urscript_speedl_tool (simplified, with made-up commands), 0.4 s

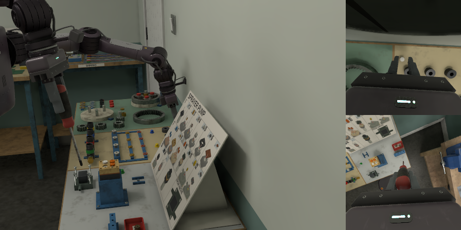R -264 280 890, 20 98 -4, -11 -2 -99, 29. L -4 597 1662, 23 97 3, 14 0 -99, 26. Base. Camera 646, -1 33 94, 100 3 0

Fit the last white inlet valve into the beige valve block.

right: speedl(in_tool([0.001, 0.000, 0.001, 0.00, 0.00, 0.00]), a=5)
right: rq_move(255)
left: speedl(in_tool([-0.015, -0.003, 0.067, -0.01, -0.02, 0.00]), a=5)
left: rq_move(195)
set_base([0.000, 0.000, 0.000])
